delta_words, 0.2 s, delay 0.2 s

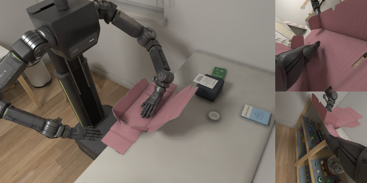R -354 894 566, 14 99 2, 97 -14 17, 24, tips 47 87 62, 23 120 81, 4 128 86, -15 122 81, -33 103 71. L 0 881 731, -4 100 -6, 67 8 74, 25, tips 46 -87 62, 22 -120 82, 5 -130 84, -15 -122 82, -33 -103 71. Base. Camera 1665, -7 71 70, 100 9 0

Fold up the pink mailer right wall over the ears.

R right 41 up 9 near 24 tipaway 1 ccw 2 open 1t500500500i499499501m500499500r500499500l500500500 L right 1 down 9 tipaway 3 ccw 1 tipright 2 close 15t501500500i503500498m492516514r500500500 B500500500
